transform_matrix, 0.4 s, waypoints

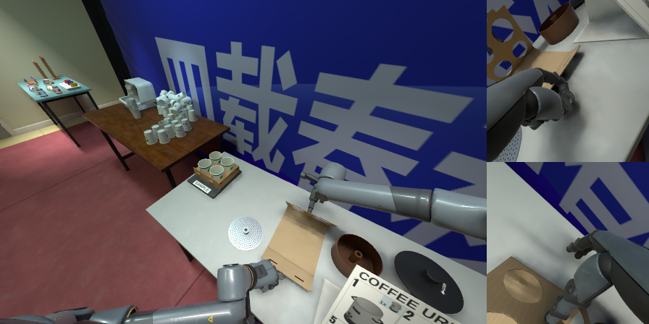R 589 -245 86, -33 16 -93, 84 -40 -37, 96, tips 17 -13 122, 29 106 123, 6 107 125, -13 40 67. L 292 -50 6, 2 -4 -100, -55 83 -5, 0, tips 35 -77 95, 30 -111 121, 6 -40 65, -13 -38 60. Base. Camera 133 10 706, 75 9 -66, 12 -99 0
right matrix: 0.435 0.836 -0.334 0.589 0.900 -0.405 0.160 -0.245 -0.002 -0.370 -0.929 0.086; gripper: 0.096; thumb: 0.017 -0.013 0.122; index: 0.029 0.106 0.123; middle: 0.006 0.107 0.125; ring: -0.013 0.040 0.067
left matrix: -0.834 -0.551 0.022 0.292 -0.552 0.833 -0.044 -0.050 0.006 -0.049 -0.999 0.006; gripper: 0.000; thumb: 0.035 -0.077 0.095; index: 0.030 -0.111 0.121; middle: 0.006 -0.040 0.065; ring: -0.013 -0.038 0.060
base: 0.000 0.000 0.000

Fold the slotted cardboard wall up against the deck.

right matrix: 0.435 0.840 -0.324 0.580 0.900 -0.411 0.144 -0.240 -0.012 -0.354 -0.935 0.081; ring: -0.013 0.040 0.068
left matrix: -0.833 -0.553 0.020 0.293 -0.553 0.832 -0.041 -0.050 0.006 -0.045 -0.999 0.005; index: 0.030 -0.110 0.121; ring: -0.013 -0.038 0.059
